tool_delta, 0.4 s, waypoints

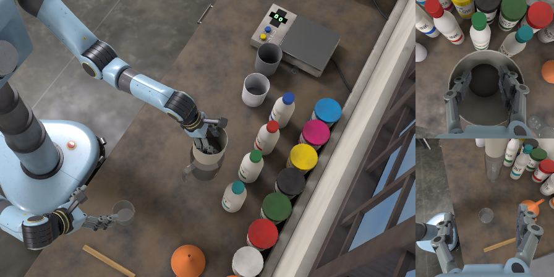R -212 1412 386, 54 67 52, 70 -1 -72, 104. L 120 1479 609, 48 87 -12, -26 1 -97, 58. Camera 1720, 6 92 39, 100 -7 0

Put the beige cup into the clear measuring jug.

R500500501500501500500 L477500545500500499501
